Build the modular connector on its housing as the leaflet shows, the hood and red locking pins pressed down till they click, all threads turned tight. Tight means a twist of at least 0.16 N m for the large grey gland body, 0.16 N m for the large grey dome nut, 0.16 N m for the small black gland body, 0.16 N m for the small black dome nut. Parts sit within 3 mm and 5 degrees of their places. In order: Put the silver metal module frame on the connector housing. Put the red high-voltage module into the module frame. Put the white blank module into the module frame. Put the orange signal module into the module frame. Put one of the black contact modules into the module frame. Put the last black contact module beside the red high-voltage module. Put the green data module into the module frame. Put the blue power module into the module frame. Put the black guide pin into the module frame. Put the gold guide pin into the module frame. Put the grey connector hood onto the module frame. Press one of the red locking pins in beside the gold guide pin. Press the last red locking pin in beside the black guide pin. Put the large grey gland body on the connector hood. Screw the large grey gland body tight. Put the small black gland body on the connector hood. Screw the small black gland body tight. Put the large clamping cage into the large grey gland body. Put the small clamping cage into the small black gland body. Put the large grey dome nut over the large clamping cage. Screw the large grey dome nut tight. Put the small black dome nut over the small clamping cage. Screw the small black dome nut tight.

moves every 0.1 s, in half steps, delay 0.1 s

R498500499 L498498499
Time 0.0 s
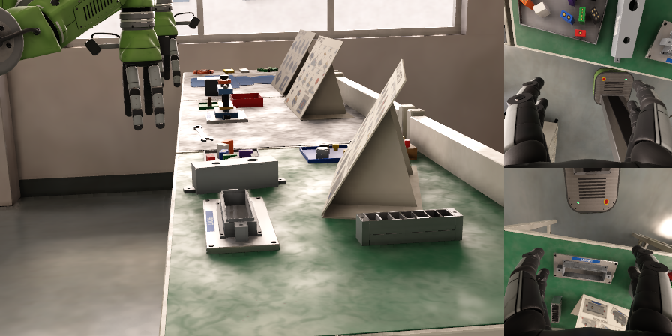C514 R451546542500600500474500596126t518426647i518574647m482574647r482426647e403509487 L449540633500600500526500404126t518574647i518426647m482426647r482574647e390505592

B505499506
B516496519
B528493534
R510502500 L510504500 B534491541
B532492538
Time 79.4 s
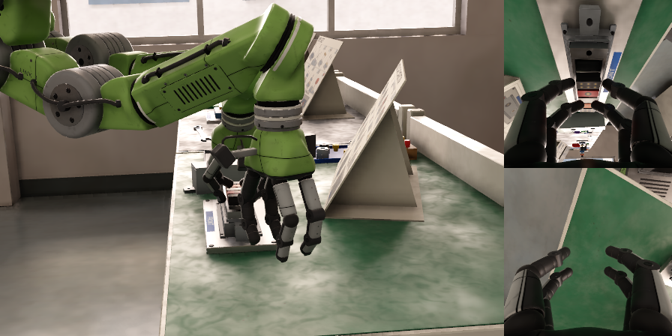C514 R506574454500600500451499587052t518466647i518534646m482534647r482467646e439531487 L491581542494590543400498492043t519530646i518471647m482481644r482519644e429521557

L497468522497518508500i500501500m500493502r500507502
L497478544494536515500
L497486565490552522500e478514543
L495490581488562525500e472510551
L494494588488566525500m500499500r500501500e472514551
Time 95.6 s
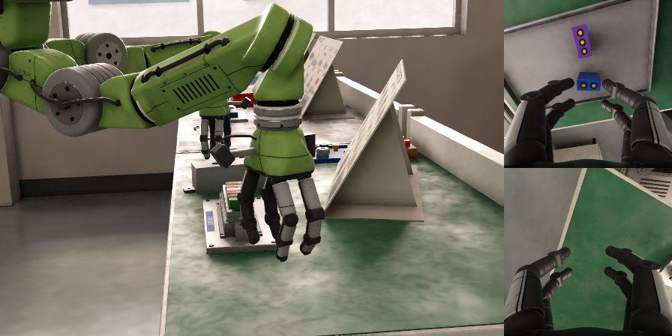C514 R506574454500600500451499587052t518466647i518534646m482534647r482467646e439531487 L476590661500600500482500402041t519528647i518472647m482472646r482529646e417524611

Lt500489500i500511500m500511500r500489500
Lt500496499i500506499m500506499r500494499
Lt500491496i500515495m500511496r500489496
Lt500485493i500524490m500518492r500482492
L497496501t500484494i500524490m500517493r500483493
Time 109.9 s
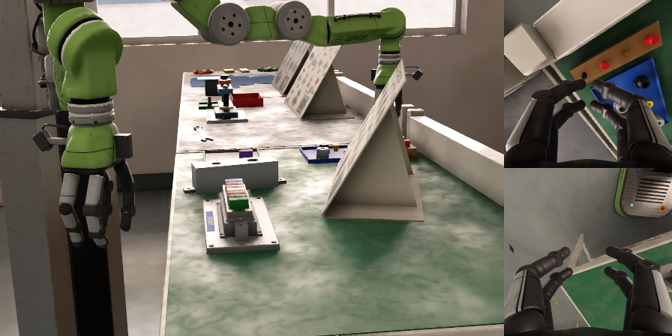C514 R445573469500600500527500596052t518466647i518534646m482534647r482467646e421530540 L593580704499600499451499413012t519515645i518487645m482487645r482513645e522510675

L498498503501504498500i500494502
Le496528499
hold
L497500498
hold
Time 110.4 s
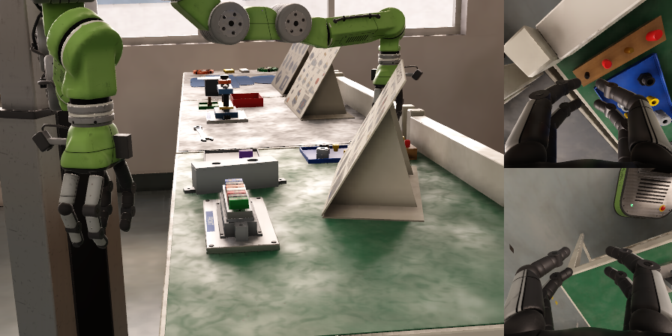C514 R445573469500600500527500596052t518466647i518534646m482534647r482467646e421530540 L593580705500600500450500414020t519518646i518482647m482482646r482518646e522513675

hold
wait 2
L499516502
L501534503
L499538502
L499530502
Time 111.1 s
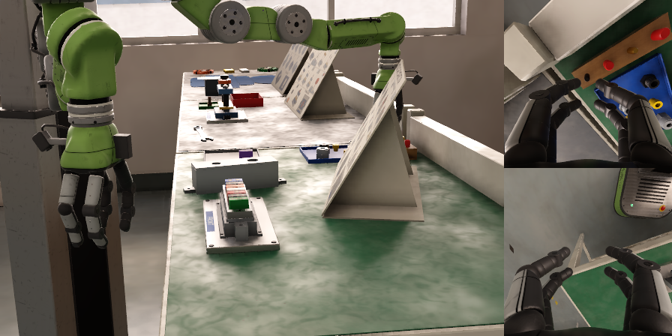C514 R445574469500600500527500596052t518466647i518534646m482534647r482467646e421530540 L593585705500600500450500414021t519518646i518482647m482482646r482518646e523514676

L497518501
hold
Le494516498
hold
hold
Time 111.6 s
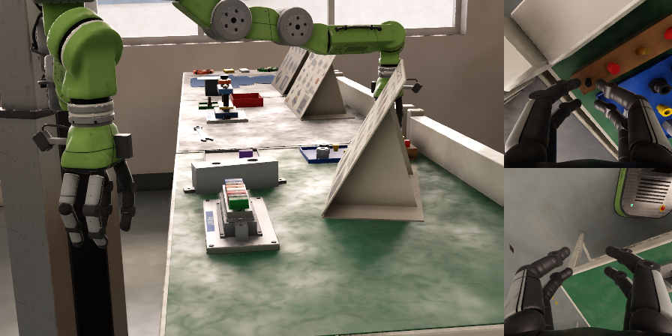C514 R445573469500600500527500596052t518466647i518534646m482534647r482467646e421530540 L593589706500600500450500414021t519518646i518482647m482482646r482518646e523515676

Lt500498500i500503500m500502500r500498500
Lt500496500i500505500m500504500r500496500
Li500505500m500504500r500496500
Lt500496500i500505500m500504500r500496500
Lt500496500i500505500m500504500r500496500
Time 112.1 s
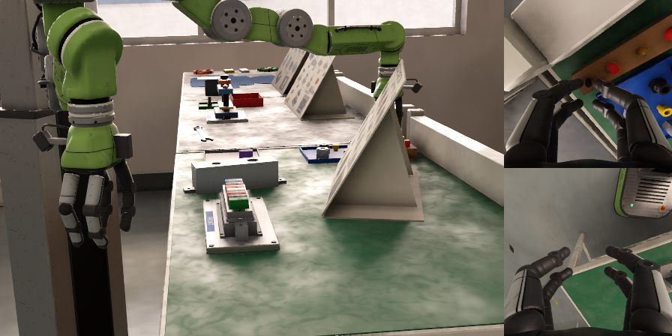C514 R445573469500600500527500596052t518466647i518534646m482534647r482467646e421530540 L594589706500600500450500414011t519514646i518487647m482486646r482514646e523515676

Lt500496500i500505499m500505500r500496500
Lt500496500i500503499m500505500r500495500
Lt500501500i500500499m500505500r500495500
Lm500505500r500495500
Lt500499500i500501500m500502500r500498500
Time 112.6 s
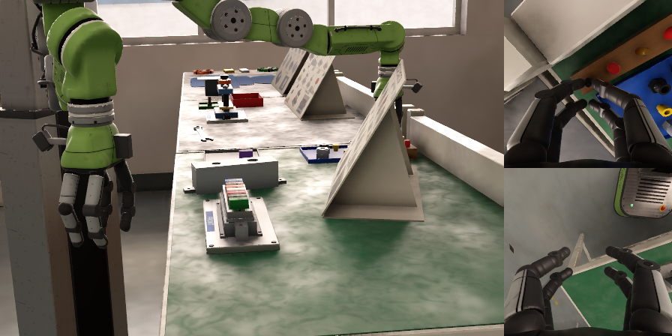C514 R445574469500600500527500596052t518466647i518534646m482534647r482467646e421530540 L594589706500600500450500414008t519513647i518488646m482493647r482507647e523515676

Lt500493498i500508497m500506497r500494497
Lt500489496i500515494m500512493r500488493
L497494498t500487494i500519491m500516491r500484491
L497478498
L497460498
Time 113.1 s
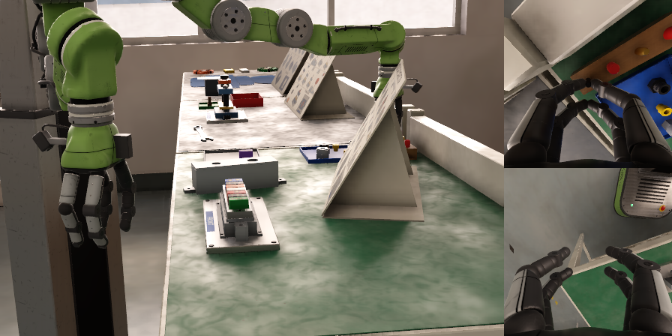C514 R445573469500600500527500596052t518466647i518534646m482534647r482467646e421530540 L594587705500600500450500414004t519510646i518490646m482495645r482506645e523515675

L487450494500510500500m500515492r500485492
L474450485500524500500e475520488
L450452463500544500500
L427454443500558500500
L416458428499564502500
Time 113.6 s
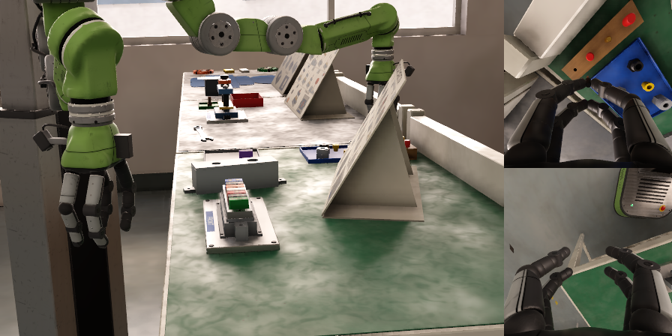C514 R445573469500600500527500596052t518466647i518534646m482534647r482467646e421530540 L584575698502600501427502432004t519510646i518490646m482495645r482506645e512522669

L414464420498566503500
L422470413499564504500
L428476407499564504500e432496451
L434480402499564504500
L442482397498562503500
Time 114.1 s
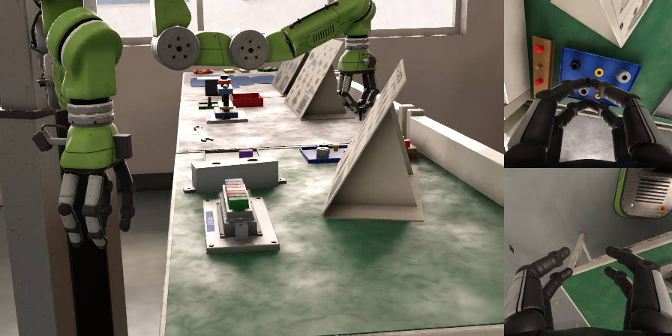C514 R445573469500600500527500596052t518466647i518534646m482534647r482467646e421529540 L565566674502600501401502486004t519510646i518490646m482495645r482506645e492526655

L450488393498560503500
L456488390499560504500
L461492386499560504500
L467494385498560503500e480504469
L470496385498560503500
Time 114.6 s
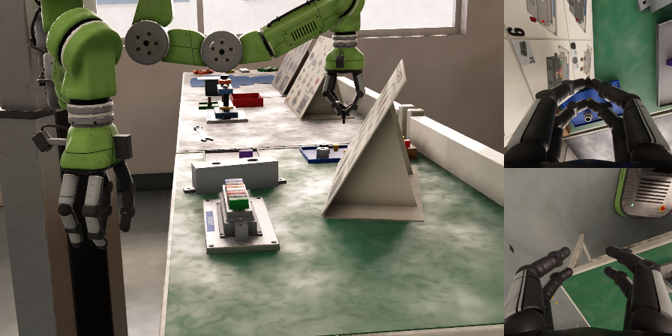C514 R445574469500600500527500596052t518466647i518534646m482534647r482467646e421529540 L554563644501600501408500540004t519510646i518490646m482495645r482506645e481527645

L472498384499560502500
L474498383499560502500
L471502383499560502500
L466502383497562501500
L464504386496562502500
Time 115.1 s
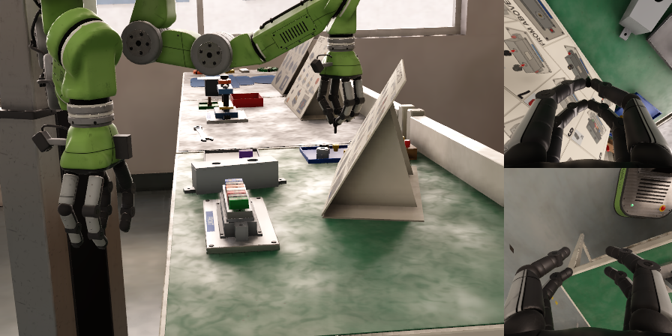C514 R445574469500600501527500596052t518466647i518534646m482534647r482467646e421530540 L547563612501600501444499583004t519510646i518490646m482495645r482506645e479528637

L458504387497564501500
L453506391499564502500
L448504395499564502500
L443506396497564501500
L439506398497564501500
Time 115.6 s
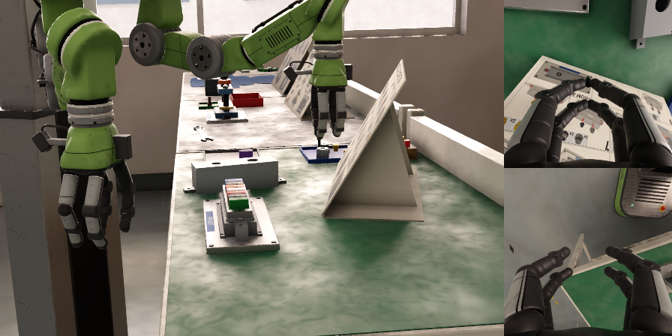C514 R445574469500600501527500596052t518466647i518534646m482534647r482467646e421530540 L535565582500600501501499600004t519510646i518490646m482495645r482506645e478529627

L435506400499566502500
L432508405499566502500
L431508407497566501500
L428508407497568501500
L427510409497568501500
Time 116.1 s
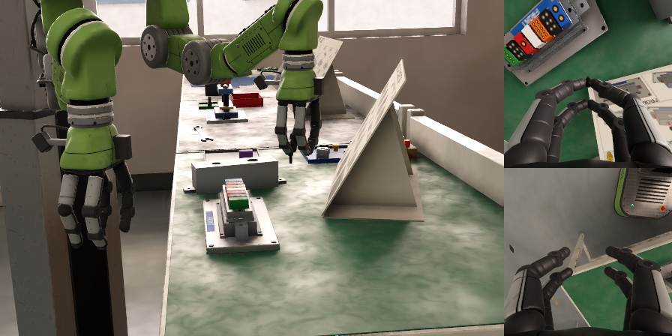C514 R445574469500600501527500596052t518466647i518534646m482534647r482467646e421530540 L517567555500600501560499580004t519510646i518490646m482495645r482506645e475530614

L426510410497570501500
L424510412497570501500
L426512413497568501500
L430512414498566499500
L449510433498552499500
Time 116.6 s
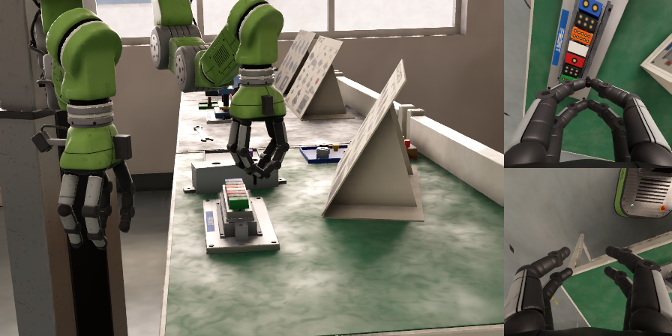C514 R445574469500600500527500596052t518466647i518534646m482534647r482467646e421530540 L497571530500600501596499528004t519510646i518490646m482495645r482506645e471532598

L466506457497536501500
L481504478497520501500
L491500489497510501500
hold
L499498502
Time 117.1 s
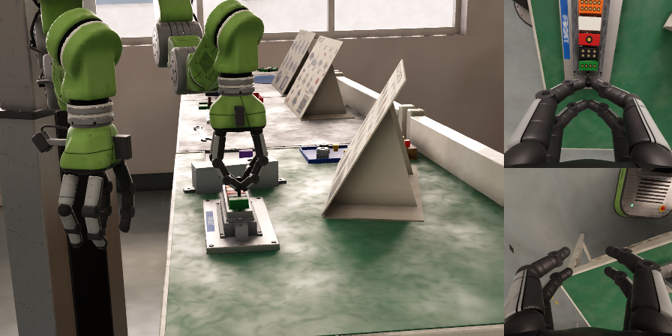C514 R445574469500600501527499596052t518466647i518534646m482534647r482467646e421530540 L492572523500600500600500509004t519510646i518490646m482495645r482506645e470532593

hold
hold
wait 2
L501498506
hold
hold
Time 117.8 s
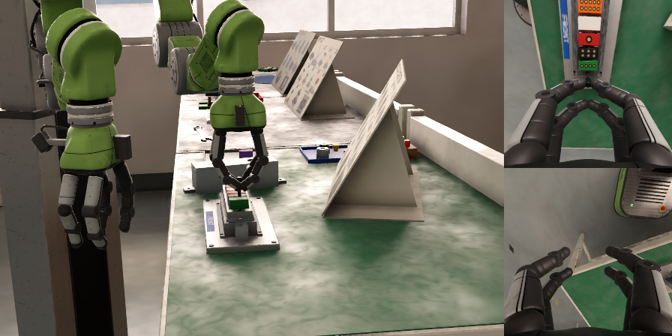C514 R445574469500600501527499596052t518466647i518534646m482534647r482467646e421530540 L493572523500600500600500509004t519510646i518490646m482495645r482506645e470532593

L498500503500502500500
hold
hold
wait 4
L497500501501498498500
L497504501
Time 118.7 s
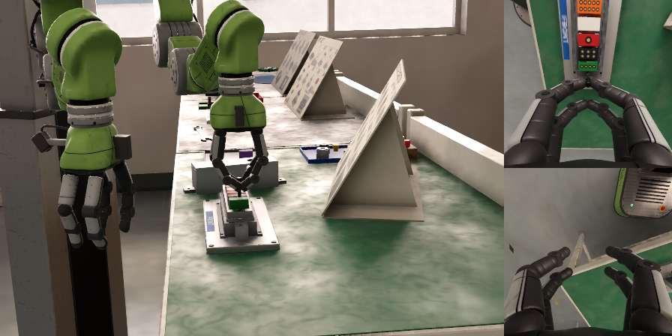C514 R445574469500600501527499596052t518466647i518534646m482534647r482467646e421530540 L492573523500600500600499509004t519510646i518490646m482495645r482506645e470532593

L499508502501500498500
L499510502
L499510502
L501510503
L501510503
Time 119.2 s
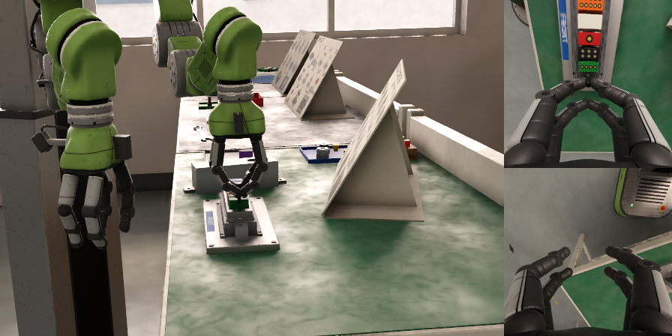C514 R445574469500600501527499596052t518466647i518534646m482534647r482467646e421530540 L492576523501600501600499509004t519510646i518490646m482495645r482506645e470534593

L498510503
L498508503
L498506503
L501504503
L501504503
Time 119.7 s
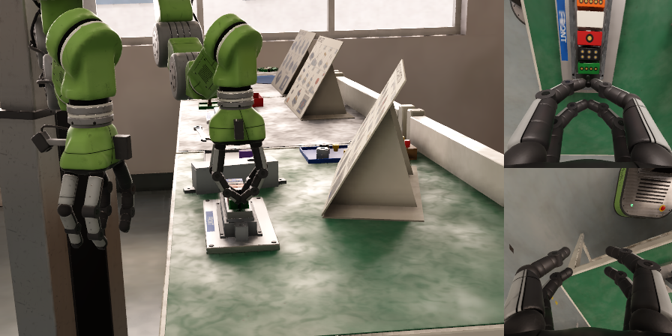C514 R445574469500600501527499596052t518466647i518534646m482534647r482467646e421530540 L492578523501600501600499509004t519510646i518490646m482495645r482506645e470535594

L499502502
L498502503
L498502503
hold
hold
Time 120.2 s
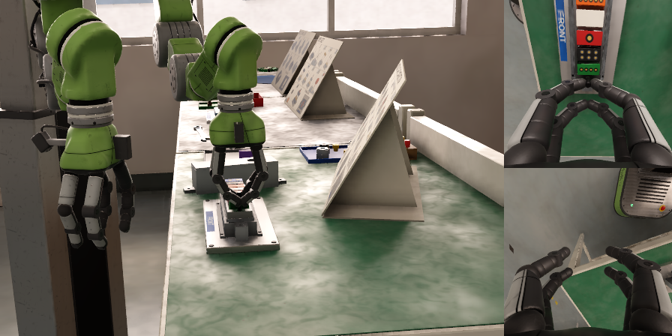C514 R445574469500600501527499596052t518466647i518534646m482534647r482467646e421530540 L492579523501600501600499509004t519510646i518490646m482495645r482506645e470536594

hold
L499502502
L499506502
L501508503
L501510503
L498512503
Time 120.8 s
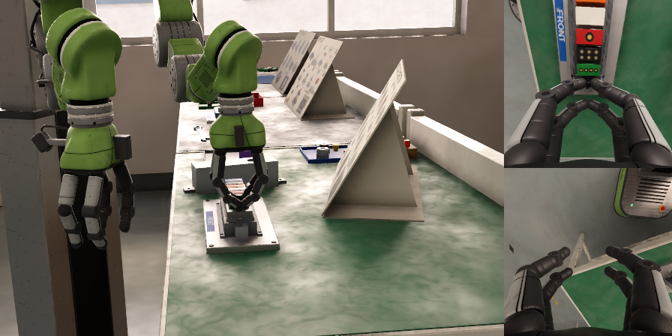C514 R445574469500600501527499596052t518466647i518534646m482534647r482467646e421530540 L492581523501600501600499509004t519510646i518490646m482495645r482506645e470536594

L498508503
hold
L501500503
hold
hold
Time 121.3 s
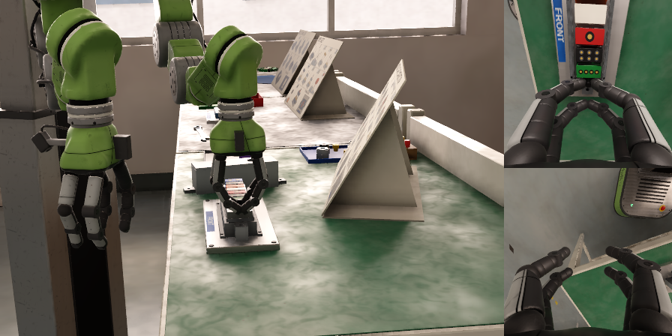C514 R445574469500600501527499596052t518466647i518534646m482534647r482467646e421530540 L492582523501600501600499509004t519510646i518490646m482495645r482506645e470537594

L499498502500502500500t500493497i500511496m500509496r500491496
L499498502500504500500t500499499i500502499m500502499r500498499
L498498503500500500500t500501500i500499500m500499500r500501500
L498496503500496500500t500501500i500499500m500499500r500501500
L501480503t500502500i500498500m500498500r500502500
